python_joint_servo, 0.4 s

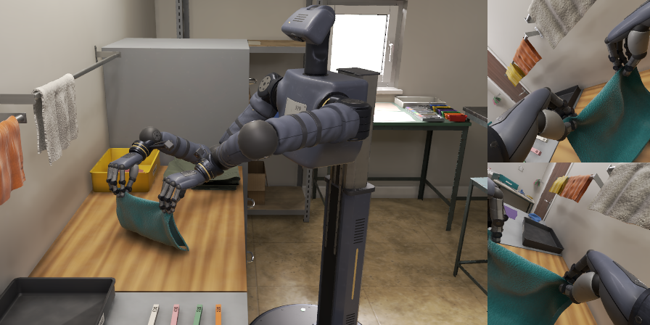R joints 32 18 -16 93 49 -60 -14, 647 -116 151, 27 32 -91, 76 50 41, 2, tips 17 34 125, 21 51 126, 4 50 126, -12 48 120, -27 49 110. L joints 92 17 -117 114 20 -93 124, 551 36 152, 46 2 -89, -87 -18 -46, 0, tips 15 -36 124, 24 -51 126, 4 -51 126, -11 -45 120, -28 -49 109. Torso joints 711. Base. Camera 853 1276 731, -38 -86 -33, -92 40 1
right.servo_j([0.554, 0.321, -0.282, 1.618, 0.850, -1.044, -0.249])
right.gripper.move(0.002)
right.move_thumb(0.017, 0.034, 0.125)
right.move_index(0.021, 0.051, 0.126)
right.move_middle(0.004, 0.050, 0.126)
right.move_ring(-0.012, 0.048, 0.120)
right.move_little(-0.027, 0.049, 0.110)
left.servo_j([1.599, 0.304, -2.050, 1.993, 0.347, -1.618, 2.158])
left.gripper.move(0.000)
left.move_thumb(0.015, -0.036, 0.124)
left.move_index(0.024, -0.051, 0.126)
left.move_middle(0.004, -0.051, 0.126)
left.move_ring(-0.011, -0.045, 0.120)
left.move_little(-0.028, -0.049, 0.109)
torso.move(0.711)
base.move(0.000, 0.000, 0.000)

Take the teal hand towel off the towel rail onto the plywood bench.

right.servo_j([0.608, 0.247, -0.327, 1.422, 0.850, -0.905, -0.370])
right.gripper.move(0.000)
right.move_thumb(0.019, 0.066, 0.111)
right.move_index(0.019, 0.033, 0.118)
right.move_middle(0.005, 0.040, 0.121)
left.servo_j([1.554, 0.343, -2.080, 1.865, 0.296, -1.502, 2.148])
left.move_thumb(0.018, -0.066, 0.111)
left.move_index(0.019, -0.035, 0.119)
left.move_middle(0.005, -0.042, 0.122)
